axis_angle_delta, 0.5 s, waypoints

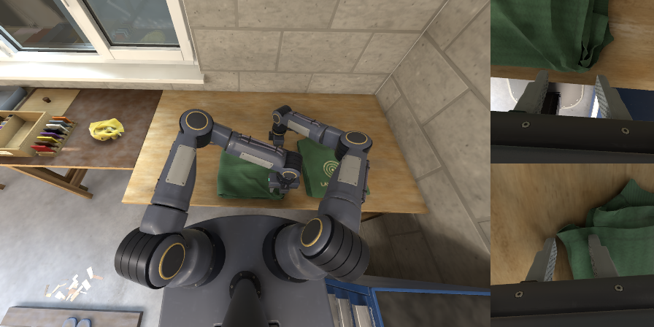R 563 -186 780, -13 1 -99, -99 7 13, 37. L 305 -161 853, 0 1 -100, -7 -100 -1, 55. Base. Head -2 61. Camera 40 -4 1578, 48 -2 -88, -4 -100 0

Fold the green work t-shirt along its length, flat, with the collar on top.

right position: -0.1 0.0 -0.3; rotation: 0.15 -0.99 0.01 0.3; gripper: 3.4
left position: 0.0 0.0 0.0
base: 0.0 0.0 0.0
head: -0.1 0.0
